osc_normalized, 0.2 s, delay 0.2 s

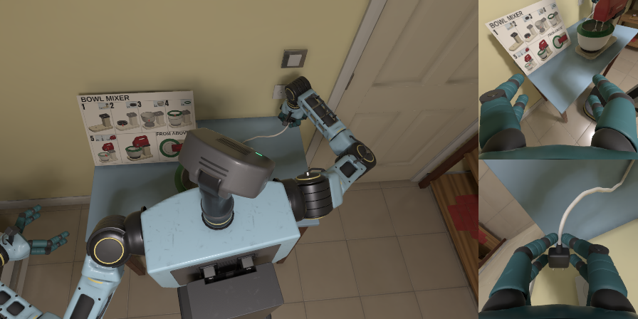R 505 -388 166, 11 -11 -99, 65 76 -1, 3, tips 19 -7 132, 19 12 132, -19 25 131, -19 -22 131. L 233 464 274, 57 -65 -51, -79 -60 -13, 100, tips 19 58 131, 19 -58 131, -19 -58 131, -19 58 131. Base. Camera -193 43 1244, 46 -15 -87, -25 -97 4

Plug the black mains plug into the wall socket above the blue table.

[0.070, 0.005, 0.017, 0.004, -0.004, 0.223, 1.00, 0.000, 0.000, 0.000, 0.000, 0.000, 0.000, 0.000, 0.000, 0.000, 0.000, 0.000, 0.000, 0.000, 0.000, 0.000, 0.000, 0.000, 0.000, -0.79, 0.000, 0.000, 0.000, 0.000, 0.000, 0.000, 0.000, 0.000, 0.000, 0.000, 0.000, 0.000, 0.000, 0.000, 0.000]
